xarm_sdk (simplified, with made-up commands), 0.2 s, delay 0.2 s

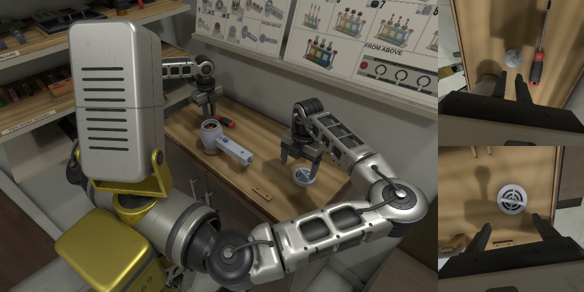R 442 -203 89, -1 0 -100, -17 -98 0, 88. L 528 194 104, 0 1 -100, 93 -37 0, 20. Base. Camera -110 -346 683, 58 47 -67, 56 -82 -9
right.set_servo_cartesian([442.5, -203.3, 89.3, 179.9, 0.4, -10.0])
right.set_gripper_position(678)
left.set_servo_cartesian([528.1, 193.6, 104.1, -180.0, -0.8, 68.4])
left.set_gripper_position(151)
base.move(0.0, 0.0, 0.0)

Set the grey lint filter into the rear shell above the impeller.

right.set_servo_cartesian([469.7, -218.2, 69.2, 179.8, 0.0, -0.3])
left.set_servo_cartesian([537.9, 208.5, 66.8, -180.2, 0.1, 67.8])
